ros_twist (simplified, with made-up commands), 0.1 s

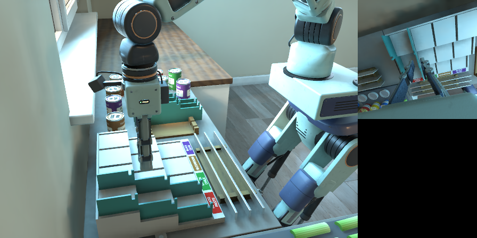R 584 267 919, 0 0 -100, 0 -100 0, 22. Base. Camera 635 792 1299, -20 -85 -48, -97 23 0

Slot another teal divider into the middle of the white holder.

twist: {linear: {x: -0.038, y: -0.115, z: 0.122}, angular: {x: 0.00, y: 0.00, z: 0.00}}
gripper: {position: 0.021}
cmd_vel: {linear: {x: 0.000, y: 0.000}, angular: {z: 0.00}}
